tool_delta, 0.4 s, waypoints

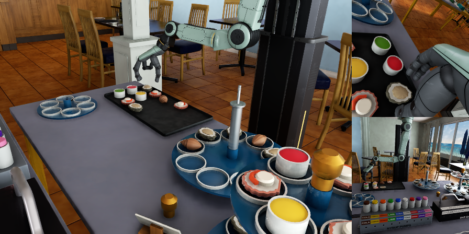R -129 447 1389, 0 100 -1, -97 0 26, 70, tips 19 12 149, 31 100 150, 9 100 150, -13 48 79. Base. Camera 517, 1 43 90, 100 -1 0

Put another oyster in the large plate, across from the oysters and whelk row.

R495501506500499501501t500500500i500500500m500500500r500500500 B500500500
